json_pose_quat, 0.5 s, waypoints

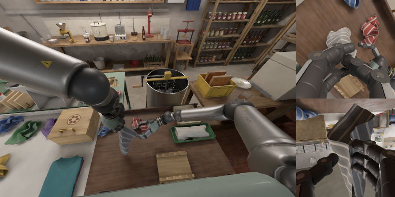R 430 30 143, -24 94 -25, -97 -25 1, 22, tips 0 -21 145, 23 19 147, 0 19 146, -23 19 147. L 386 108 348, 22 8 -97, 75 -65 12, 0, tips 0 4 144, 23 6 144, 0 -9 150, -23 4 144. Base. Camera 135 -9 775, 68 -7 -73, -11 -99 0
{"right": {"position": [0.430, 0.030, 0.143], "rotation": [0.374, -0.623, 0.487, 0.485], "gripper": 0.022, "thumb": [0.000, -0.021, 0.145], "index": [0.023, 0.019, 0.147], "middle": [0.000, 0.019, 0.146], "ring": [-0.023, 0.019, 0.147]}, "left": {"position": [0.386, 0.108, 0.348], "rotation": [0.011, 0.900, 0.418, 0.119], "gripper": 0.000, "thumb": [0.000, 0.004, 0.144], "index": [0.023, 0.006, 0.144], "middle": [0.000, -0.009, 0.150], "ring": [-0.023, 0.004, 0.144]}, "base": [0.000, 0.000, 0.000]}

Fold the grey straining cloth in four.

{"right": {"position": [0.429, 0.030, 0.143], "gripper": 0.010, "thumb": [0.000, -0.013, 0.145], "index": [0.023, 0.010, 0.147], "middle": [0.000, 0.013, 0.146], "ring": [-0.023, 0.009, 0.147]}, "left": {"thumb": [0.000, -0.003, 0.140], "index": [0.023, 0.005, 0.144], "middle": [0.000, 0.005, 0.144]}}
